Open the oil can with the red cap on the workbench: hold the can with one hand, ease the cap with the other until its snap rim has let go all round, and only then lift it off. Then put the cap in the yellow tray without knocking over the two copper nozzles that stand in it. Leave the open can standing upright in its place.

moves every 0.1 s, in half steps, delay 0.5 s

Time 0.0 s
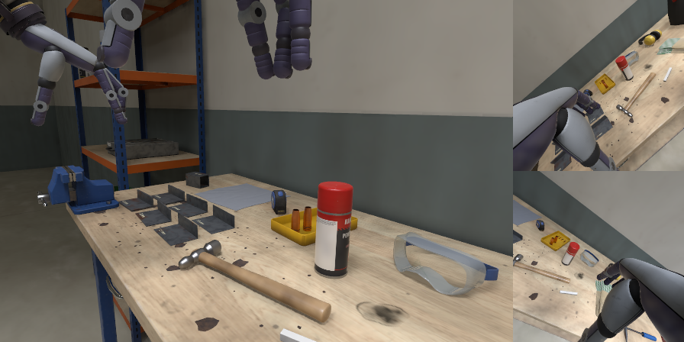C512 R489492315500600500584500553106t516488636i528615637m505616638r482616634 L423506389500600500415499447105t517512636i528385637m506384638r482384634

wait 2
Rr501490502
Rr504459498
Rr506431479
Rr505431459
Rr503458464
Rr501482473
Rr500494487
Rr500497492
L511504502498500499500
L528512509496498495500
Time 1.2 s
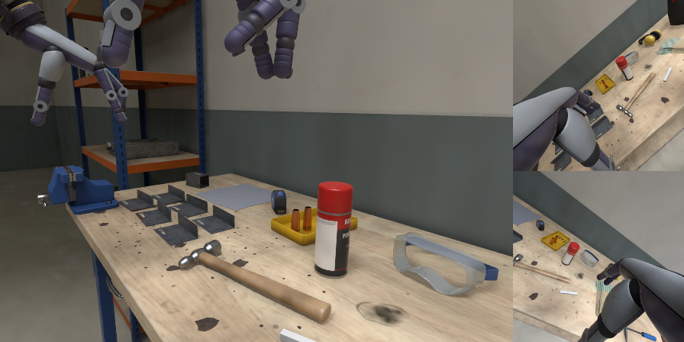C512 R489492315500600499584500553106t516488636i528615637m505616638r488549617 L423506389500600500415500447105t517512636i528385637m505384638r482384634

L548522515493498493500
L562530519489496491500
L575536520487496487500
L583538523484496485500
L588540526482494484500
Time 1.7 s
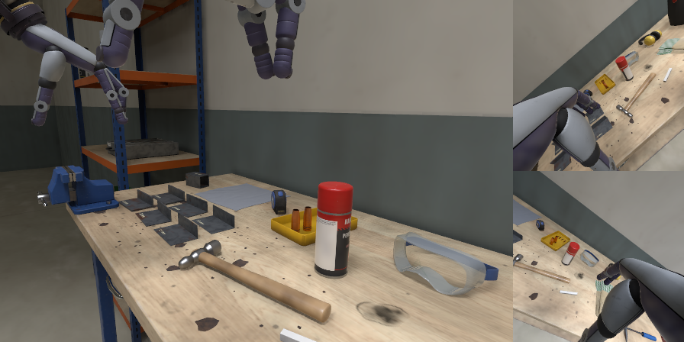C512 R489492315501600500584500553106t516488636i528615637m506616638r489531589 L423507390500600499415500447105t517512636i528385637m505384638r482384634

L591542526483494482500
L589544525483494482500
L589544525482494481500
L587544524482494481500
L590544523480494480500
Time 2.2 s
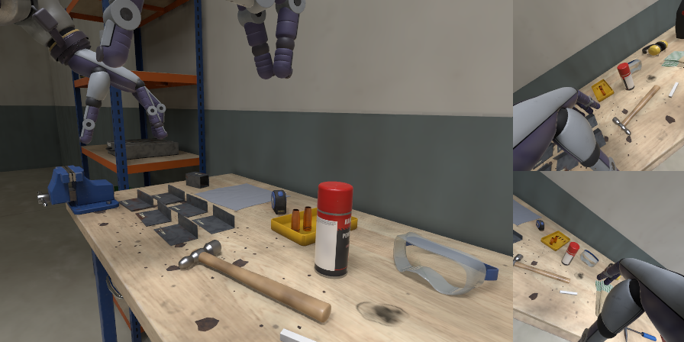C512 R489492315501600499584500553106t516488636i528615637m505616638r489531588 L442515394510599488417502444105t517512636i528385637m506384638r482384634

L588544522478492479500
L586546522478492479500
L587548521478492476500
L585548520476492475500
L583548516474492474500
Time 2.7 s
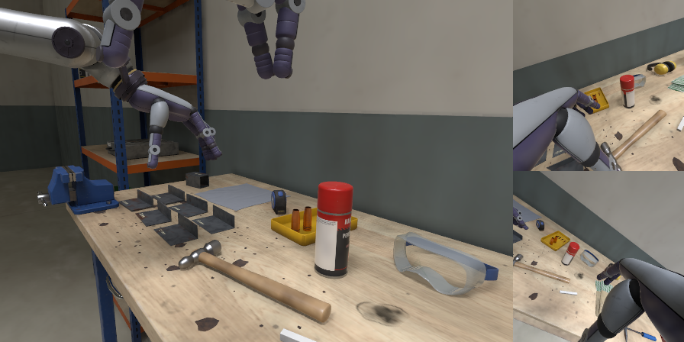C512 R489492315501600499584500553106t516488636i528615637m505616638r489531588 L467527400526593472421504439105t517512636i528385637m505384638r482384634

L575546513473492475500
L569544512473490475500
L561540509474490474500
L554538504476492475500
L551538502473494475500
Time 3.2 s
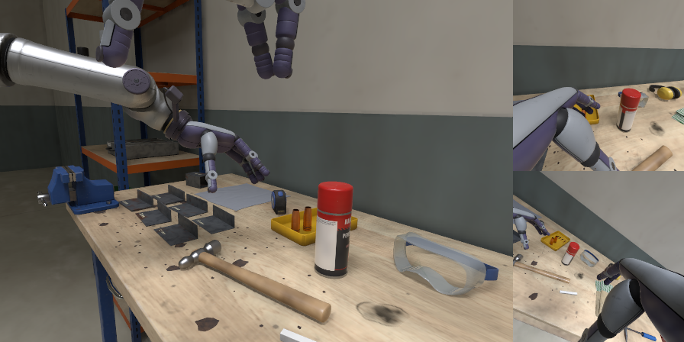C512 R489492315501600499585500553106t516488636i528615637m506616638r489531588 L492539405546577456426506433105t517512636i528385637m506384638r482384634

L542534498473494475500
L535532497473492475500
L528524494476492477500
L519520496482494481500
L512512496485496486500
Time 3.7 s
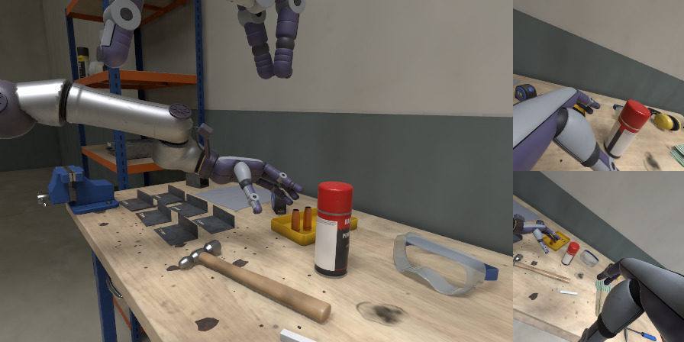C512 R489492315501600499584500553106t516488636i528615637m506616638r489531588 L511550407565553445433505426105t517512636i528385637m506384638r482384634

L507510497489498491500
L502504497494500494500
hold
hold
R501502503 L501500498m500501500r500501500
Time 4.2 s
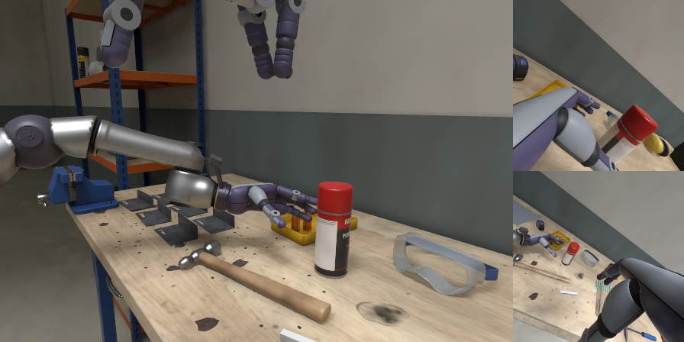C512 R489492315501600500584500553106t516488636i528615637m505616638r489531588 L520557406577524441439501421105t517512636i528385637m506384638r482384634

R506508516499494497500t500506501i499494501m500494500 L514502490t500495501i500505501m500505500r500505500
R514514533502488494500t500511501i499489501m500488500 L529504478
R524522551501484491500t500508501i499489500m500488500 L540508469i499506501m500505500r500505500
R528528564500480488500t500505500i500497500m500495500 L546506463t500494500i500505500m500505500r500505500
R533532574502474487500i500501500 L545506465m500505500r500505500
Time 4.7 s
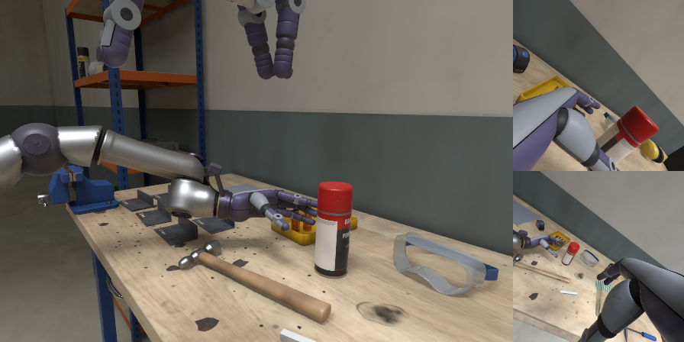C512 R489492315500600500584500553106t516488636i528615637m505616638r489531588 L521558406578519441440500420105t517512636i528385637m506384638r482384634

R536534581503470485500t500507501i500499500m500498500r500499499 L540502469t500495500i500503500m500505500r500505500
R536538583502470482500t500502500i500499500m500498500r500499500 L530502479t500495500i500504500m500505500r500505500
R535536578503470481500t500504500 L519500486t500495500m500505500r500505500
R535534575504468483500t500509501i500497501m500495500r500499496 L510500492t500495500i500503500m500505500r500505500
R532534571504468483500t499500500i500500499m500499500r500501500 L504500498t500495500i500503500m500505500r500505500
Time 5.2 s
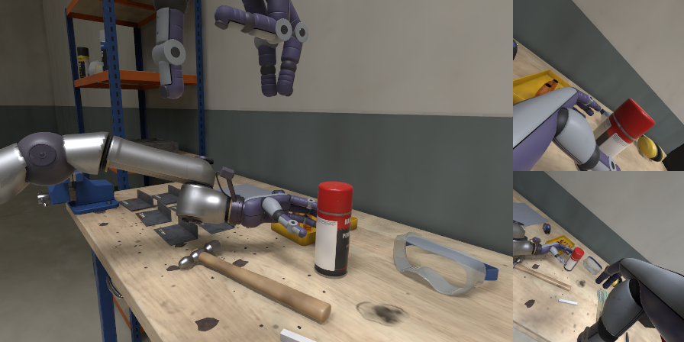C512 R494498327508600500576494565090t517498637i527605638m506604638r489531588 L530559398578519440439500421096t517504637i528393638m506392638r483391634

R532532568502468482500t500497500i500499500m500501500 Lt500495500i500503500m500505500r500505500
R529530565502470482500t500494499i500500499 Lt500495500i500503500m500505500r500505500
R529530562504468483500 Lt500495500i500503500m500505500r500505500
R526528555504468483500 Lt500495500i500503500m500505500r500505500
R525528552502470482500 Lt500496500i500503500m500505500r500505500
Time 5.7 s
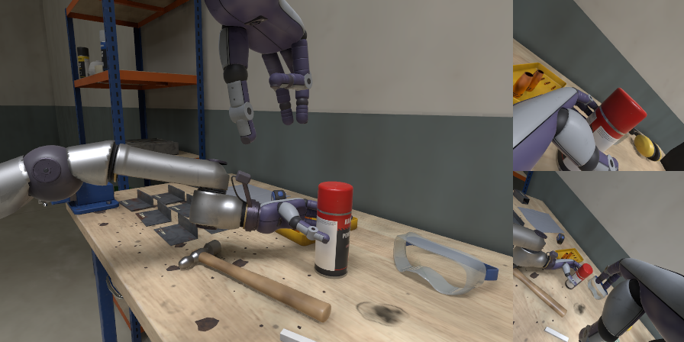C512 R504507347520598505554485582083t517504637i527604638m505602638r489530587 L536559394578519441439500420083t517498637i527398638m506398638r484398634

R524528551502468482500 Lt500496500i500503500m500505500r500505500
R523524546503468485500 Lt500496500i500503500m500505500r500505500
R520524542503468485500 Lt500496500i500503500m500499500r500499500
R520524539502468482500 Lt500501500i500504500
R519522534502468482500 Lm500498500
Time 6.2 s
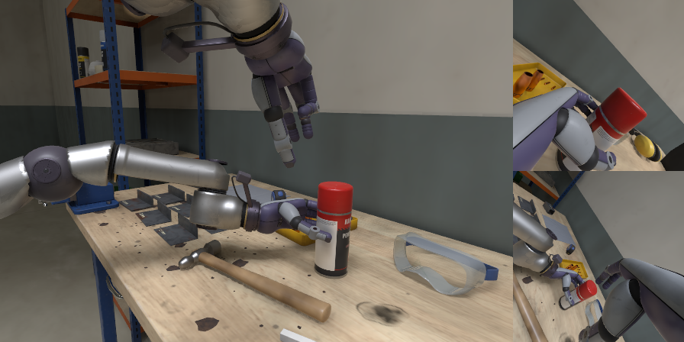C512 R513515364532594514524477594085t516501637i527602638m505603638r489531588 L536560394578519441440500420070t517491637i527402638m506406638r484406634

R516520530501468484500 Li500504500
R515518529501468484500 Li500504500
R512518525501468484500 Li500504500
R513518520502468482500 Li500505500
R512514515501470484500 Lt500489499i500505499m500504499r500502500
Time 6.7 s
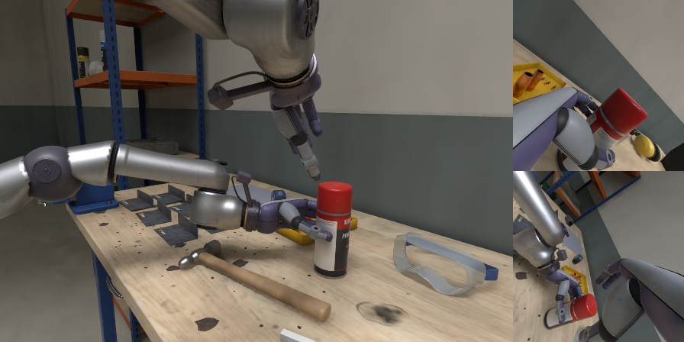C512 R519522377541587527492474596086t516500637i527602638m506603638r489531588 L536560394578519441440500420064t517488637i526407638m505408638r485408634

R511512512503470485500 Lt501476497i499512498m500507498r500503500
R509510508502474487500 Lt502467494i499517497m500510498r500505500
R506508506501480491500 Li499518497r500505500
R504506505500486493500 Lt502468494i498520497m500511499
R503504502501490496500 Lr500505499
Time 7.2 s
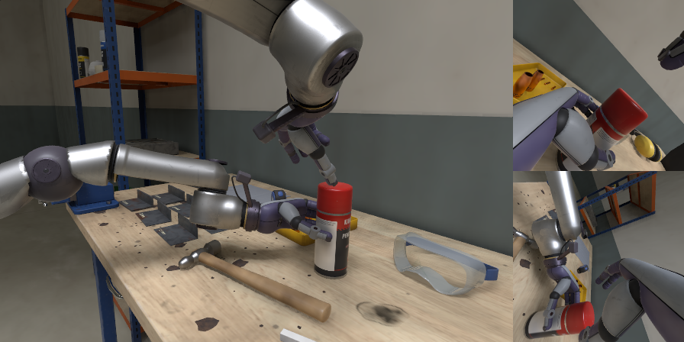C512 R524527385544580540460478589086t516500637i527602638m505603638r489531588 L536559394578519441440500420063t517489637i526411638m506408638r484407634

Lt502468493
R501502498 Lm500510498
hold
R500500500
R502502501t500503500i500496500m500497500
